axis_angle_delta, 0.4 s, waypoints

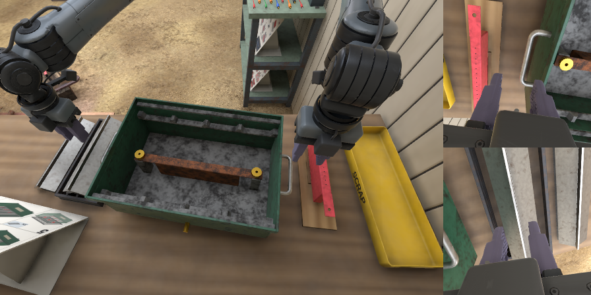R 261 -398 153, 0 0 -100, -8 -100 0, 30. L 317 178 230, 0 0 -100, -8 -100 0, 38. Base. Camera 558 24 640, -51 -6 -86, -9 100 -1

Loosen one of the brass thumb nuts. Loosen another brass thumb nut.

right position: 1.1 3.6 7.4; rotation: 0.14 -0.94 -0.31 0.1; gripper: 3.8
left position: 0.0 -8.3 -1.2; rotation: -0.97 -0.20 0.10 0.2
